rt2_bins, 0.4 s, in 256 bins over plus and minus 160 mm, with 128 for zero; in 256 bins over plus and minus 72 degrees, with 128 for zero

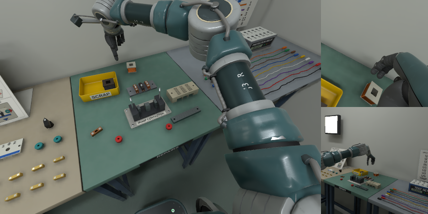R 744 -15 144, 0 1 -100, 100 -1 0, 65, tips 15 6 125, 24 87 126, 7 87 126, -10 40 66, -21 39 59. Base. Camera 126 -25 483, 59 -20 -78, -32 -95 0

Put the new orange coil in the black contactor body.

0 161 86 80 127 128 119 75 128 128 128 128 128 128 128 128 128 128 128 128 128 128 128 128 128 128
